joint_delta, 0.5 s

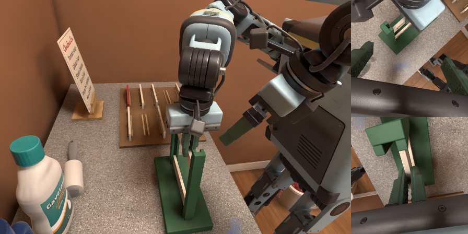R joints 125 -9 -113 65 -57 79 156, 468 88 196, -1 -1 -100, 100 -1 -1, 7. L joints -21 130 54 122 124 -56 3, 395 165 324, 26 -39 -88, -82 -58 1, 110. Torso joints 503. Base. Camera 604 456 550, -21 -80 -56, -98 21 7

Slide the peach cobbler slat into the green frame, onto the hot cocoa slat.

R417485445516448411524493 L501498500501500499500500
